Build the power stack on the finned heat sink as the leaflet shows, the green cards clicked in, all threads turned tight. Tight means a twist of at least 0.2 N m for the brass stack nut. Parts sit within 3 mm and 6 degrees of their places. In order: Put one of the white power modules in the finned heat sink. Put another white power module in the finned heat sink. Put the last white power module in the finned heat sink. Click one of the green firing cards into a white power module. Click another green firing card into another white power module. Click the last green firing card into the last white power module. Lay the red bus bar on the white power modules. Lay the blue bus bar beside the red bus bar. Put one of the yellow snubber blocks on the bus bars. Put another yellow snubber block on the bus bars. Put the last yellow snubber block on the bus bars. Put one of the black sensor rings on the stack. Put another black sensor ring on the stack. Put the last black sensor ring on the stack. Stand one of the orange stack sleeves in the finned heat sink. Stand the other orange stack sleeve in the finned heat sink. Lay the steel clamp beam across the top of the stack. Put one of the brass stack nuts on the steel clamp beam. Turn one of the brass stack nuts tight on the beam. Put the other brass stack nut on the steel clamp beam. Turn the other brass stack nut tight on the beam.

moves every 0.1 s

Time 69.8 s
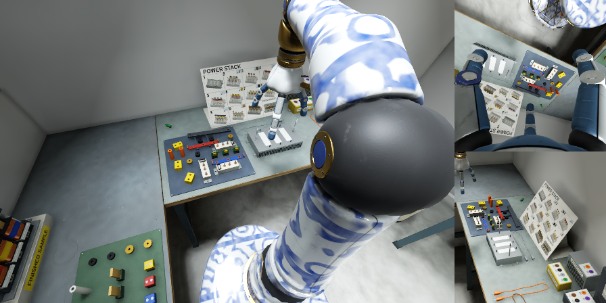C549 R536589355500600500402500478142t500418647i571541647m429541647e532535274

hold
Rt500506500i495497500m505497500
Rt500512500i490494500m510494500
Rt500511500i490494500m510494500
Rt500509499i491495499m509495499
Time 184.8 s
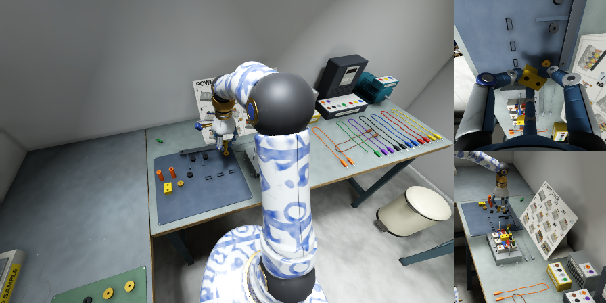C549 R500643377499600500521500598030t500478646i521512646m480511647e520546306

R553486502500478499500
R553486502500479499500
R553486503500480499500
R552487503500481499500
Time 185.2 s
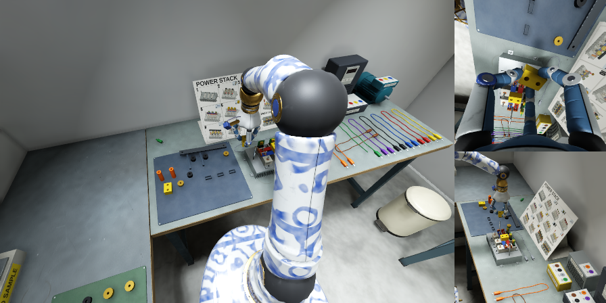C549 R519638378500600500495500600030t500478646i521512646m480511647e529543303

R553491502499483500500
R550498502500485500500
R537514502500488499500
R520527501500490499500
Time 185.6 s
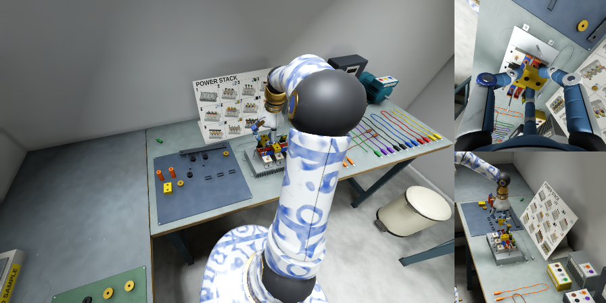C549 R540639379500600500471500596030t500478646i521512646m480511647e535544304

R507528501500494499500
R502521501500497500500
R500511500
Rt500506498i488496495m513496495
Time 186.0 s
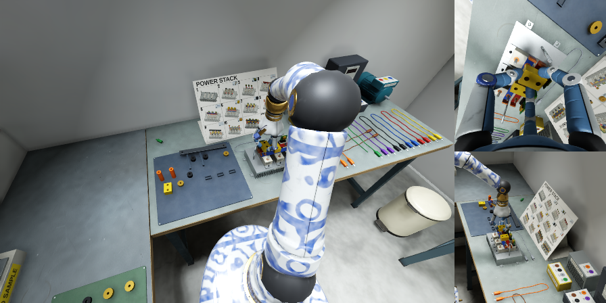C549 R541647379500600499467501594030t500478646i521512646m480511647e536546308

hold
hold
hold
R499503499500501499500e503501500
R499506499500502499500
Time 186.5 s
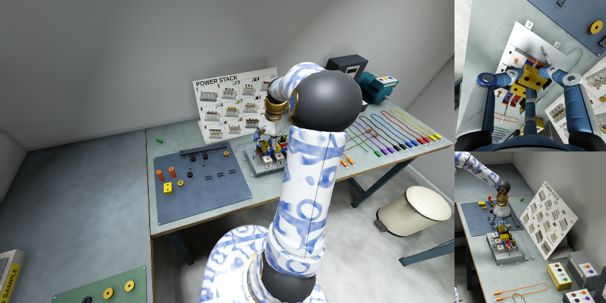C549 R541648379500600499468501595030t500478646i521512646m480512647e537546308

R500507500
R500506500
R500506500
R500506500
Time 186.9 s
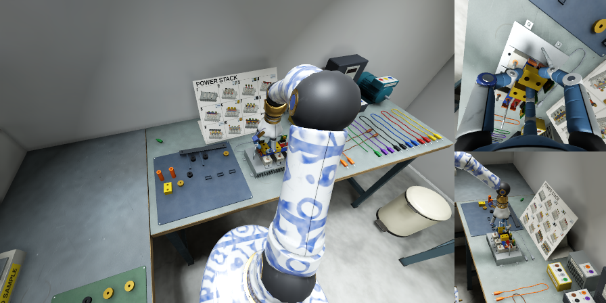C549 R541650379500600499469501595030t500478646i521512646m480512647e537547309

R500507500
R500506500
R500504500
hold
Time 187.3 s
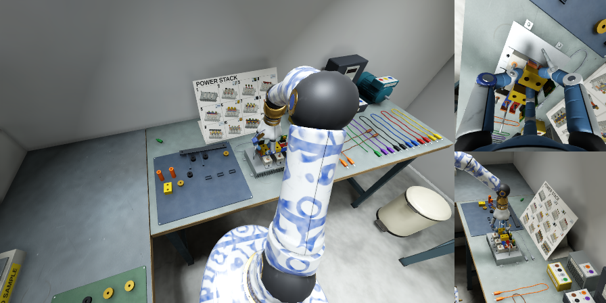C549 R541652379500600499469501595030t500478646i521512646m480512647e537547310

hold
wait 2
Rt500503499i494498498m506498497
Rt500499500i499500500m501500500
Ri501500500m499500500
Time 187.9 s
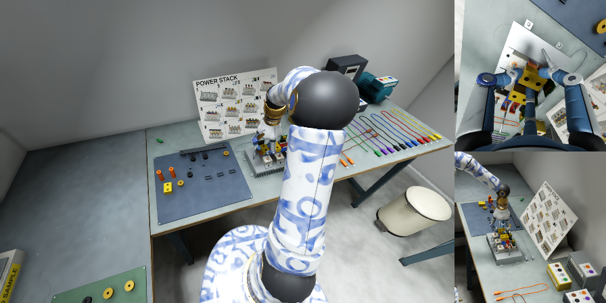C549 R541652379500600499469501595031t500477646i521512646m479512647e537547310

Rt500498500i502501500m499501500
Rt500498500m499501500
Rt500497500i503502501m499502500
Ri504503501m498502499
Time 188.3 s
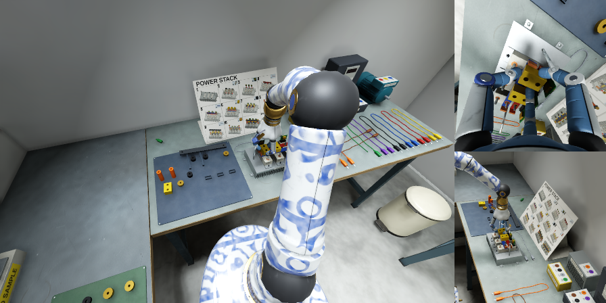C549 R541652379500600499469501595035t500475646i521512645m477513647e537547310

Ri505503501
Rm499501500
Ri506503502
R500496500t500499500
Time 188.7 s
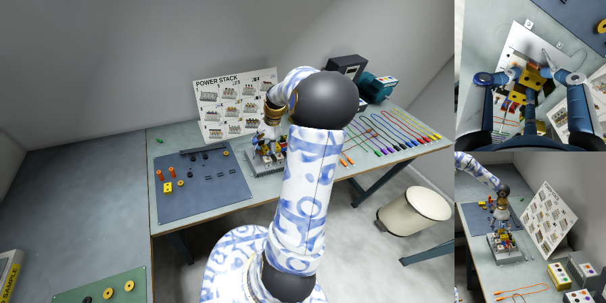C549 R541652379500600499469501595039t500474646i523514645m475515647e537547310

R500489500i505503502
R499476500t500499500i502501501
R499463499t500499500i498499500
R488463495
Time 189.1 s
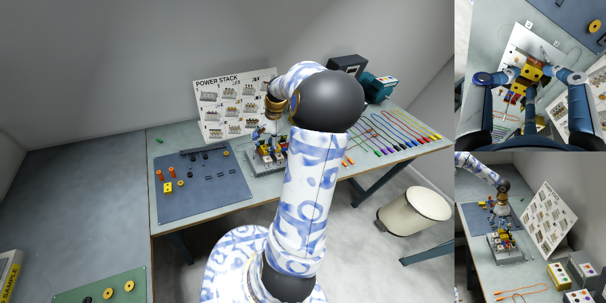C549 R541643379500600500469501595042t500473646i527516647m475515647e537545306

R469475489500501500500t500499501
R454491484
R448503481499501500500
R448510481499501500500t500499500
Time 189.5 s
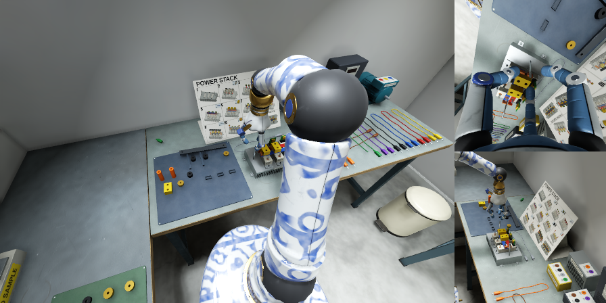C549 R524638373501600500470501595042t500472647i525515647m475515647e532542299

R448513482
R448514482500501501500
R448514482500501501500
R448514482500502501500
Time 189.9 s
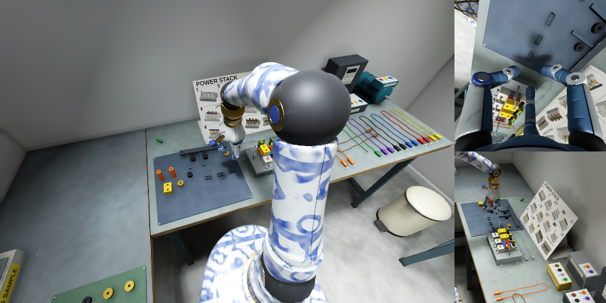C549 R503643366501600500471501596042t500471647i525515647m475515647e526541298

R447514482
R448514482500501501500
R448514481500501501500
R448514481500501501500
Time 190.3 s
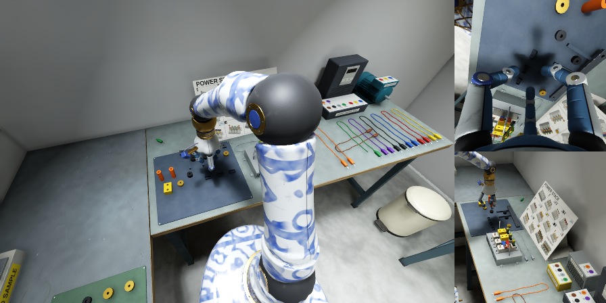C549 R481649358501600500473500596042t500471647i525515647m475515647e518543300

R448513482500501501500
R448514482500501501500
R448514482500501501500
R450515482500501500500
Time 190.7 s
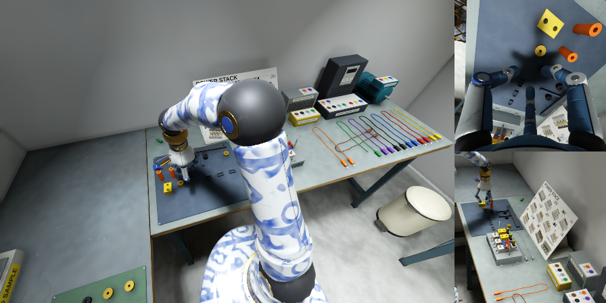C549 R459655350500600500475500597042t500471647i525515647m475515647e508547303

R452516484
R461517487500501501500
R474517491
R487512495
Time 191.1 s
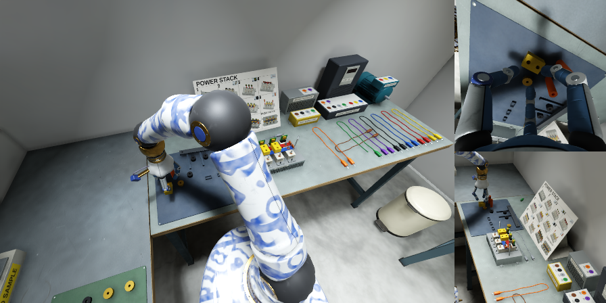C549 R443662344501600500476500597042t500471647i525515647m475515647e498553305

R495506498
hold
hold
hold
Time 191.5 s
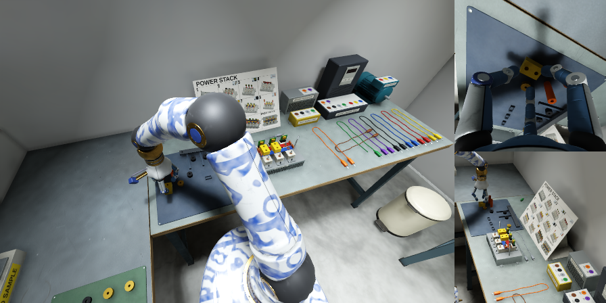C549 R442664344500600500476500597042t500471647i525515647m475515647e496554306

hold
R500504499t500498500i502501500m498501500
R499510499
R499514499
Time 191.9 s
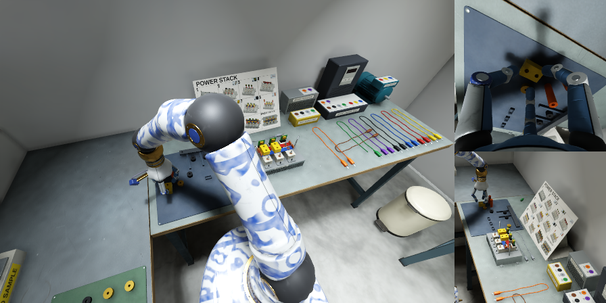C549 R441667344500600500476500597046t500469647i527515647m474515647e496555306

R499514500
R500512500
R500509500
hold
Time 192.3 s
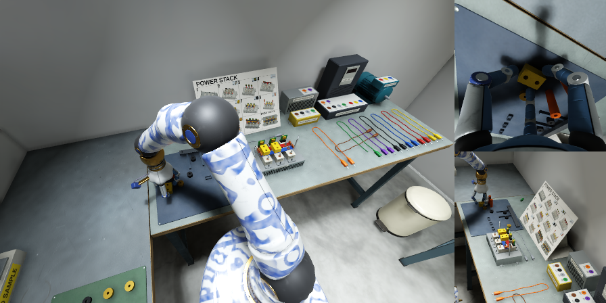C549 R441671343500600500476500597046t500469647i527516647m473516647e494557308

R501501500
hold
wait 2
Rt500506500i495497500m506497500
Rt500512500i490494500m510494500
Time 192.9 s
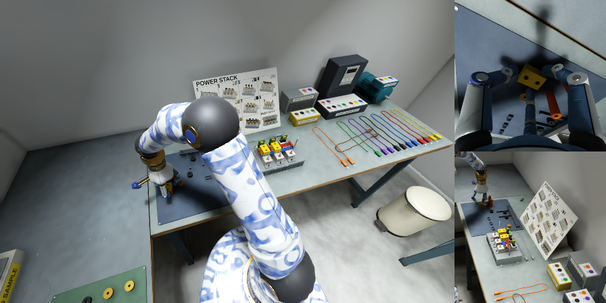C549 R441671343500600500476500597045t500470647i527515647m474515647e494557308

Rt500513500i489494500m511493500
Rt500512500i489494500m511494500
Rt500502498i496498498m505497497
Rt500504496i492495495m509495494
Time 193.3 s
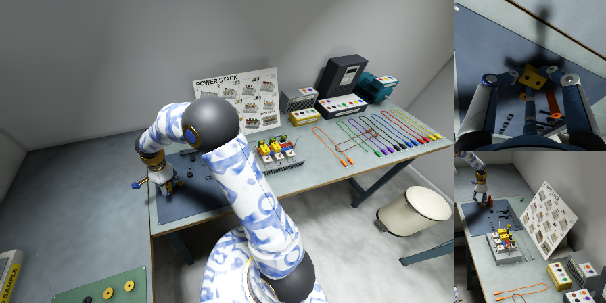C549 R441671343500600500476500597031t500478648i521512649m479512649e494557308

Rt500507495i487493492m513493492
Ri488494494
R500495500m512495495
R500488500
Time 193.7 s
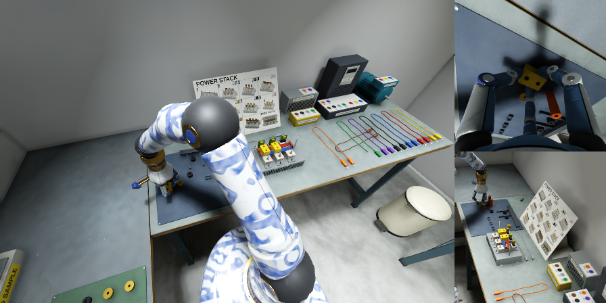C549 R441671343500600500476500597030t500478646i521511647m480511647e494557308

R501477500
R503467501
R513462504
R528465509
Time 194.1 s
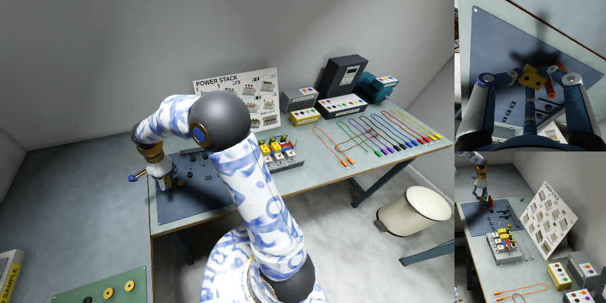C549 R444659344500600500476500597030t500478646i521511647m480511647e499551304

R542472514500499500500
R549480517
R551485518500499499500
R551487519500499499500
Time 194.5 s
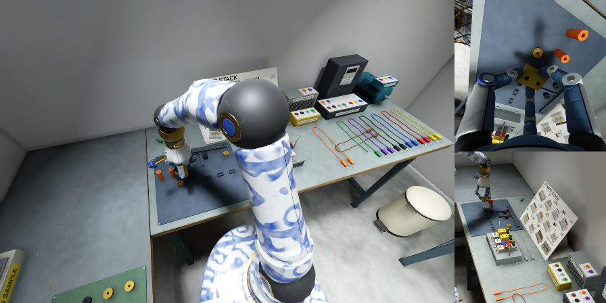C549 R462649351499600500475500597030t500478646i521511647m480511647e511545300

R552488518i488496495
R552488518500499499500
R552488518
R552488518500499499500
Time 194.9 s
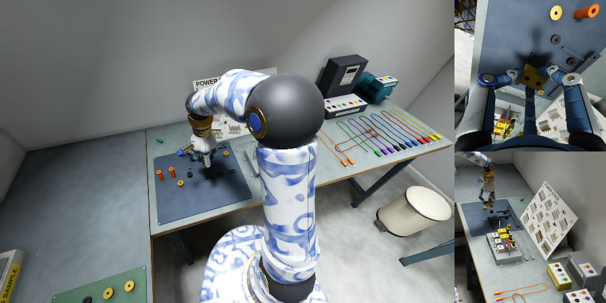C549 R484644359500600500474500596030t500478646i521512647m480511647e520542297

R552488518500499500500m513496494
R552488519500498500500
R552488519
R552488518500499499500
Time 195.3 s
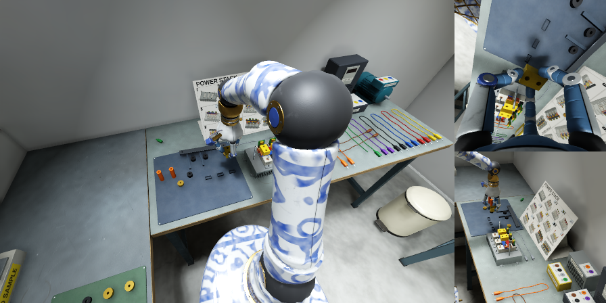C549 R505639366499600500472500596030t500479646i521512647m480512646e526540296

R552488518
R552488518500499499500i487495494m512495495
R552488518
R552488518500499499500
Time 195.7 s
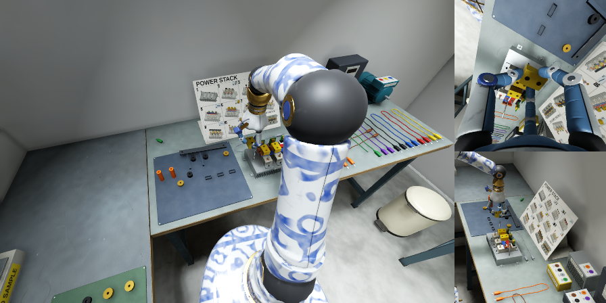C549 R527634374499600499470500596030t500479646i521512646m480512646e532541298

R552488518
R552489519500499500500
R551489519500499500500
R552490518
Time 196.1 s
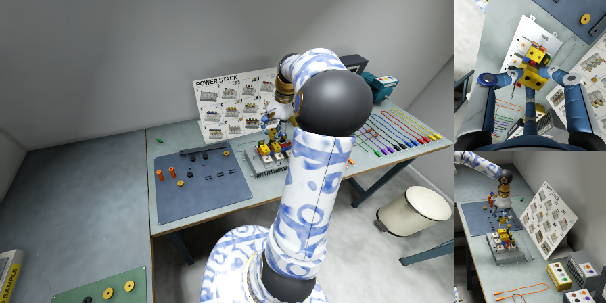C549 R549630382499600499469501595030t500479646i521512646m480512646e538544305

R549499517501499499500
R543514515
R530529511
R514538505
